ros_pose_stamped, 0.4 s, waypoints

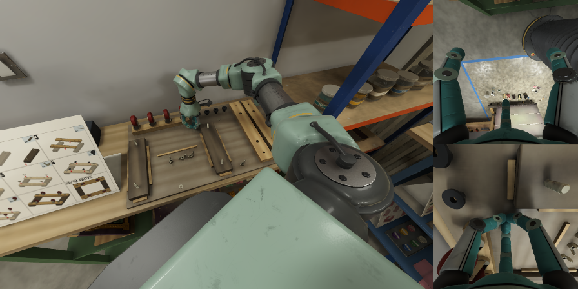R 575 -344 27, 0 0 -100, -58 81 0, 1, tips 0 -7 147, 7 5 147, -8 5 147. L 347 396 281, 0 0 -100, 0 -100 0, 142, tips 0 82 147, 71 -41 147, -71 -41 147. Base. Head -42 52. Camera 80 -50 597, 45 -42 -79, -68 -74 0
right_pose: {position: {x: 0.5747, y: -0.3436, z: 0.0273}, orientation: {x: 0.307, y: -0.952, z: -0.002, w: 0.001}}
right_gripper: {position: 0.0006}
right_thumb: {thumb_x: 0.0000, thumb_y: -0.0070, thumb_z: 0.1468}
right_index: {index_x: 0.0067, index_y: 0.0049, index_z: 0.1471}
right_middle: {middle_x: -0.0081, middle_y: 0.0052, middle_z: 0.1471}
left_pose: {position: {x: 0.3469, y: 0.3962, z: 0.2815}, orientation: {x: 1.000, y: 0.000, z: -0.001, w: 0.001}}
left_gripper: {position: 0.1421}
left_thumb: {thumb_x: 0.0000, thumb_y: 0.0820, thumb_z: 0.1466}
left_index: {index_x: 0.0711, index_y: -0.0411, index_z: 0.1465}
left_middle: {middle_x: -0.0711, middle_y: -0.0410, middle_z: 0.1465}
base: {forward: 0.0000, left: 0.0000, turn_left: 0.000}
head: {pan: -0.741, tilt: 0.908}

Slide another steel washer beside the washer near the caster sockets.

right_pose: {position: {x: 0.5887, y: -0.3589, z: 0.0260}, orientation: {x: 0.307, y: -0.952, z: 0.000, w: -0.001}}
right_gripper: {position: 0.0000}
right_thumb: {thumb_x: 0.0000, thumb_y: -0.0025, thumb_z: 0.1442}
right_index: {index_x: -0.0005, index_y: 0.0002, index_z: 0.1428}
right_middle: {middle_x: -0.0010, middle_y: 0.0007, middle_z: 0.1429}
left_pose: {position: {x: 0.3470, y: 0.3963, z: 0.2814}, orientation: {x: 1.000, y: 0.000, z: -0.001, w: 0.001}}
base: {forward: 0.0001, left: 0.0002, turn_left: 0.000}
